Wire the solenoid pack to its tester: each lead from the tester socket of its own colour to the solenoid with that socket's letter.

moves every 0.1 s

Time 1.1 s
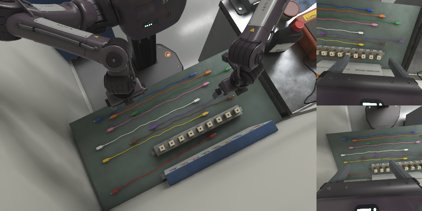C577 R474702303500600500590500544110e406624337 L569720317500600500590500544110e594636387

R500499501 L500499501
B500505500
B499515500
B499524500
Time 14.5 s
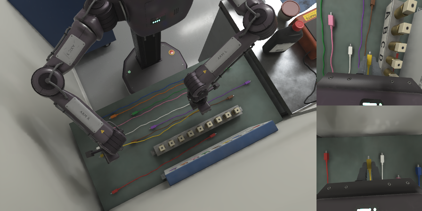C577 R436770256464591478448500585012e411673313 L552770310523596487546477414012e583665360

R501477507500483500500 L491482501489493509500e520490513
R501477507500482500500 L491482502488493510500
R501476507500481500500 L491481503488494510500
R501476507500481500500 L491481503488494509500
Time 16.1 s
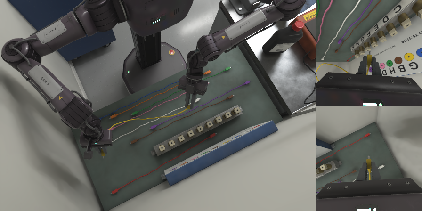C577 R444737258503591458400500493012e388675336 L534744306492568427589472464012e607666377

R515490489500483500500 L485496488487494510500
R514491491500485500500 L487498487487493510500
R512494494500488500500 L492503486487493510500e490505489
R509496496500491500500 L495507485487493510500e481496482
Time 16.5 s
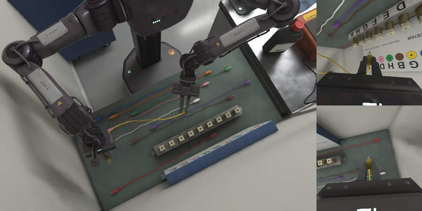C577 R451733252514591461406500467012e390673333 L527744298491549413596482480012e604671374

R507498498499493499500 L498510484486493510500
R506499499499495499500 L500511483486492510500
R505499500500496500500 L501510480487493510500
R505499500500496500500 L500510477489495509500
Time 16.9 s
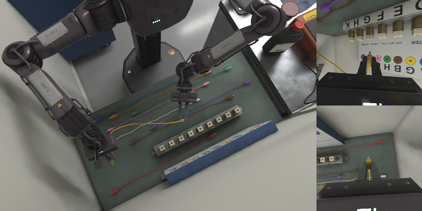C577 R453733251518591462409500458012e391672332 L526749290496530405600494494012e589669363

R504499501 L501509473492496506500
R503498501500499500500 L500509470496498504500e488519493
L500509473498499502500
R500499502 L500510480
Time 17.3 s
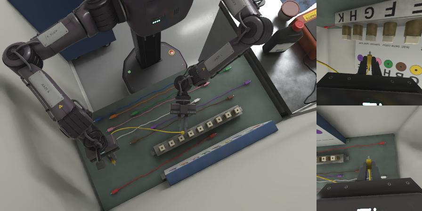C577 R455732251519591462410500456012e392672331 L526753277498522402600500498012e582676358

L500511489
L500508496
L500504500
L501502501
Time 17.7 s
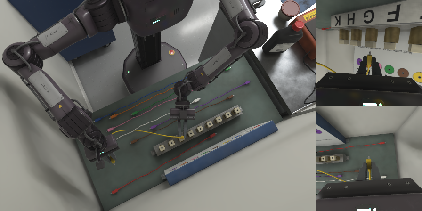C577 R454733251519591462410501456012e391672331 L526757273498522402600500498012e580680358

hold
hold
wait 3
L501498503
hold
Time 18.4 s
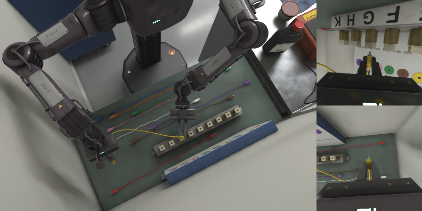C577 R454733251519591462410501456012e391672331 L526758273498522403600500498012e581680358

L501498502
hold
hold
L500502501
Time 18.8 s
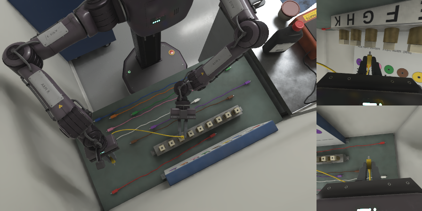C577 R454733251519591462410500456012e391672331 L527757273498522402600500498012e581680358

L499505501
L499507501
L501506501
L501506501e501511501
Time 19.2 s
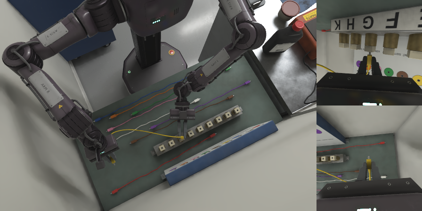C577 R454733251519591462410501456012e391672331 L526760273498522402600500498012e579682357

Re503495498 L500505502e502512502
L500504502
hold
hold
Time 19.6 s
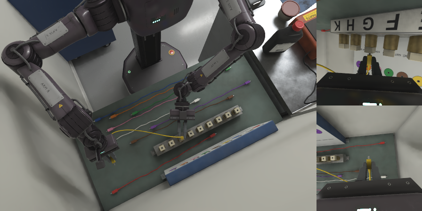C577 R454733251519591462410500456012e391671331 L526761273498521402600500498012e580684357

hold
L501508503
L501514504e500513502
L501516504e502518503
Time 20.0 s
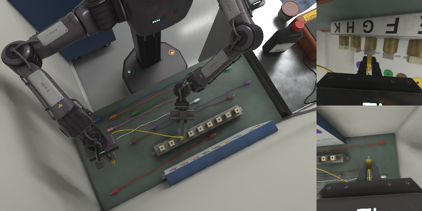C577 R454733251519591462410501456012e391671331 L526762273498520402600501499012e579686357

L501515504e503514504
Le504512504
L501514504
L501510504e509509506
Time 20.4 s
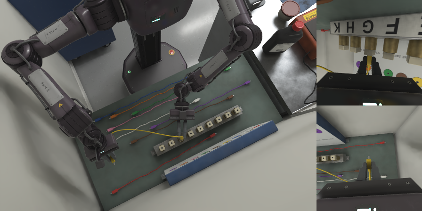C577 R454733251519591462410500456012e392671331 L526762273498519402600501498012e580688358

L501506504e511509506
L501503504e511505507
L501501504e509504506
L501500504e508506506
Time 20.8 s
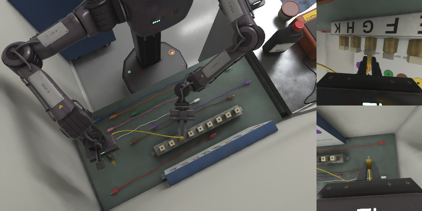C577 R454733251519591463410501456012e392671331 L526762273498521402600501498012e583690360

L501499504e506505505
L501498504e504504503
Le503503502
hold
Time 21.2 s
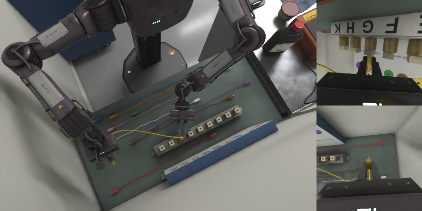C577 R454733251519591462410501456012e391671332 L526762273498522402600500498012e585692361

hold
L501498504501500500514
hold
hold
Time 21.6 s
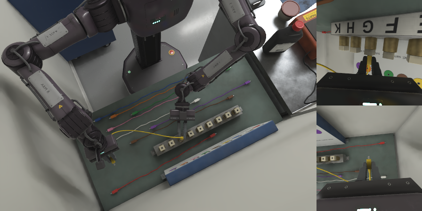C577 R454733251519591462410501456012e391671332 L526762273498522403600501498012e585692361

hold
hold
hold
L500500502
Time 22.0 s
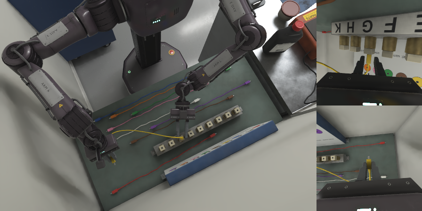C577 R454732251519591462410500456012e391671332 L527762274498523403600500498026e585691361

R502500501 L500499505
R506499503 L500498511e503502502
R515498509 L501494522e508503505
R526498515 L501491533e512503508
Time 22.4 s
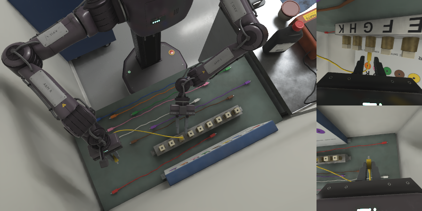C577 R459733253519591462410501456012e392670331 L526760281498523403600500498026e587691362

R538499521 L501484538502501499500e522503515
R545499524 L502479536506503497500e531497520
R547499524 L502474529509505496500
R545499522 L502472522511506495500
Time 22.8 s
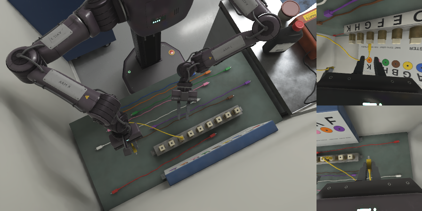C577 R478733262518591462410500456012e399666324 L527751295494534406600496492026e600689370

R542499522 L507476520513507495500
R541499522 L514483520513507495500e536507546
R543499523 L522490521514507494500e525504539
R546499524 L528497523515508493500e520497534
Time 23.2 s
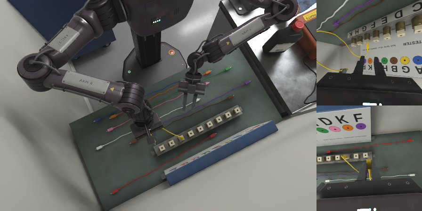C577 R497733272519591462410500456012e411660316 L534744303488552416598490480026e615691389

R548499525 L534502525516508493500e517489530
R548499525 L535503525516508494500e514482526
R547499524 L534503525516507494500
R547499524e551489491 L533502525517507493500
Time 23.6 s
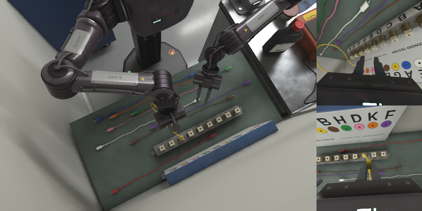C577 R518733282518591462410500456012e431655309 L549745314485572432593487466026e622684402

R548501522 L533502526517508493500
R549502517 L533501526516508493500
R550506511 L533501525516508493500
R550508505 L533500524516508494500
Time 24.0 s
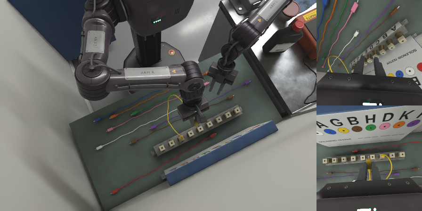C577 R541735288518591463410500456012e454653307 L564746325486587453587488452026e624678410

R549509501 L533501525517508494500e500486505
R547510499 L533500525516508493500e499485502
R541512494 L533499525516508493500e499487500
R531514487 L532499526516507493500e498483498
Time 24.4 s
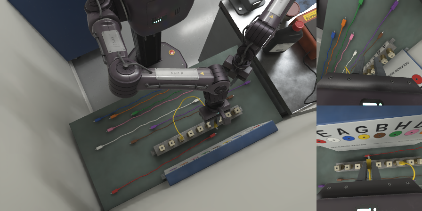C577 R561740286518591463410500456012e475657310 L580746336491597477580493440026e625672413

R521514481 L531499524516507493500e497476496
R512510479 L530499523515507494500e495474495
R506505483 L525498519512506495500e495479495
R502502489 L517498514509505496500e496488493
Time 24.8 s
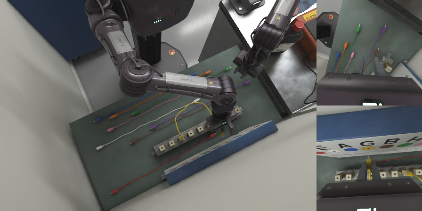C577 R567744278519591463410500456012e482661312 L592745345498600497573500432026e623663413

R501500495 L510499509505503497500e497493494
hold
hold
hold
hold
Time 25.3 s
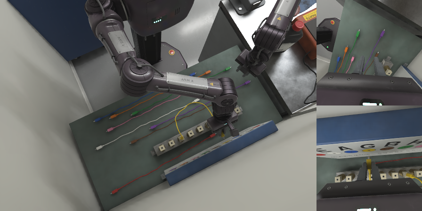C577 R567744277519591462410500456012e483662312 L594745346499600500572500430026e623661412

hold
hold
R497499500 L498500500
L497500500
R497499500
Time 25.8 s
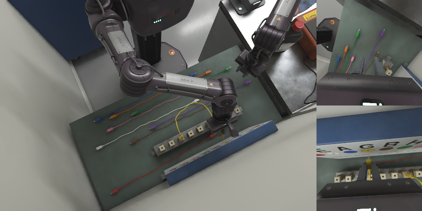C577 R567744277519591462410500456012e483662312 L594746346500600500572500430026e623661412

hold
hold
R501498496
R503497492
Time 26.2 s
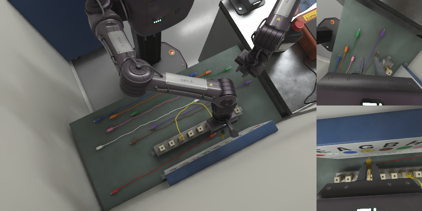C577 R567744276519591462410500456012e483662312 L594746346500600500572500430026e623661412

R503498492
R502499494
R501499495
R501499495
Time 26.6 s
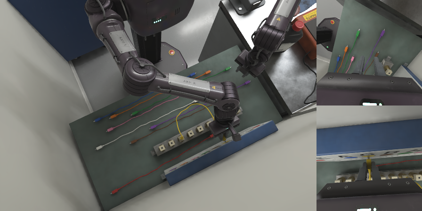C577 R568744273518591463410500456012e485662313 L594746346500600500572500430026e623661412

hold
hold
hold
R502500492
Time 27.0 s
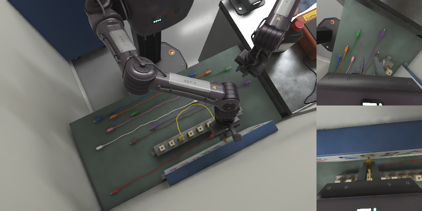C577 R569744273518591463410500456012e485663313 L594746346500600500572500430026e623661412

R504500487
R505500486
R505500486
R505500487
